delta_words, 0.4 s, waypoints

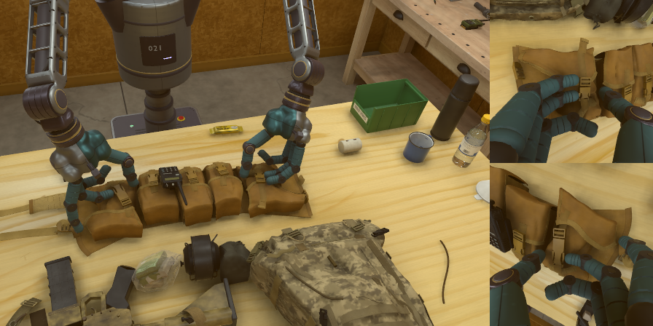R -334 967 803, 27 96 1, -75 22 -62, 48, tips 0 -78 234, 37 119 232, 0 -2 220, -37 -34 165. L 145 976 918, -26 86 -44, -95 -31 -4, 49, tips 0 81 234, 37 4 224, 0 5 219, -37 34 165. Camera 1036, 5 71 70, 100 -7 0

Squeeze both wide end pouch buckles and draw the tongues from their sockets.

R left 2 up 3 near 2 tipaway 0 close 9t500500500i500501501m500490501r500500499 L left 1 tipaway 0 close 2t500500500i500498500m500502500r500500500
